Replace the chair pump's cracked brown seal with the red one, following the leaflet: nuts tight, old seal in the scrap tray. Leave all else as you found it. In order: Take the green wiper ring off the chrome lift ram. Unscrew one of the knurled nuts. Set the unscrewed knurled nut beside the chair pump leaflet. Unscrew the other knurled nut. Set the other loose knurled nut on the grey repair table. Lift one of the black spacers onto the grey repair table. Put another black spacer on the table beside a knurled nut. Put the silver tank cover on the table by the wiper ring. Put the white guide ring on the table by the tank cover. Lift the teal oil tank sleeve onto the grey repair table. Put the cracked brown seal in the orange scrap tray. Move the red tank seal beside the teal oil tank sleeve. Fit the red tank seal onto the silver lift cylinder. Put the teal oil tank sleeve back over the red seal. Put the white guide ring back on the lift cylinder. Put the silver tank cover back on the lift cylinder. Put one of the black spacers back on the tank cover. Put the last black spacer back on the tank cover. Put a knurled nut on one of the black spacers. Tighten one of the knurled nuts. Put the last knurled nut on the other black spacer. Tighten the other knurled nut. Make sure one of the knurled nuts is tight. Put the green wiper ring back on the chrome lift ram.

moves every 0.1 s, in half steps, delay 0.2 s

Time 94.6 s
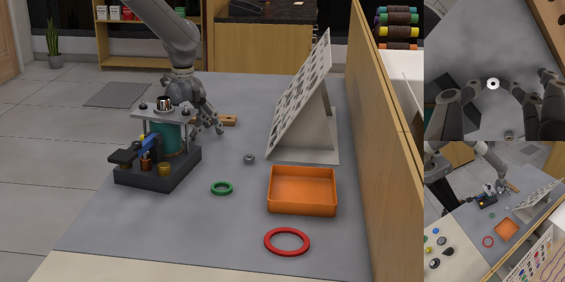C526 R480658581501600501579498561025t500472676i530597675m500521678r470597675e419525535

Rt500497500i500501499m500502500r500501499
Rt500496500m500503500
Rt500495500i500503499m500505500r500503499
Rt500490500i500515492m500511500r500513493
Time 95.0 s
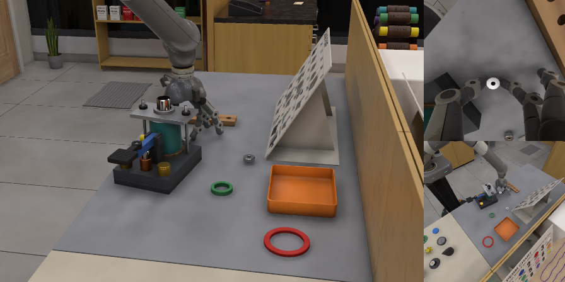C526 R480658581501600501579498561029t500470676i530596675m500523679r470596675e419525536

Rt500490500i500520488m500509499r500516491
Rt500491500i500519488r500516490
Ri500513491r500513491
R500498500t500499500i500508494r500510492
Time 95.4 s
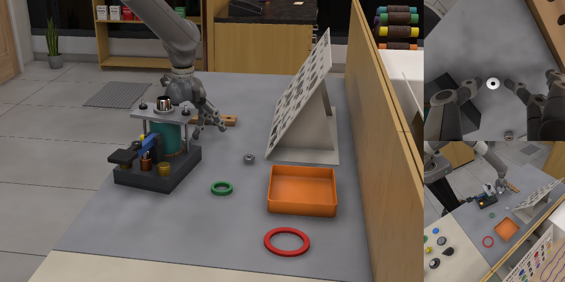C526 R480658581501600501579498561048t500461676i530613666m500532678r470610668e419525536

R500488500t500502500r500508494
R500476500t500504500i500502498r500506496
R499464499t500506500
R500456500i500501499
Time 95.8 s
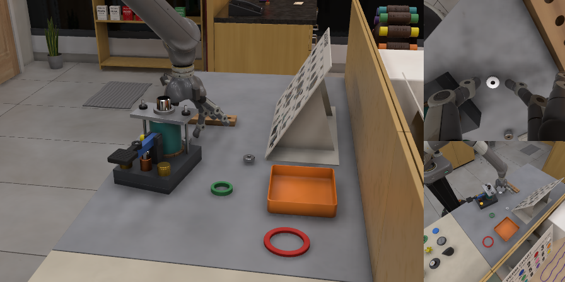C526 R481656581501600501579498561051t500459676i530623658m500533678r470623658e419524535

R500458500t500503500
R500466500r500502498
R500482500
hold
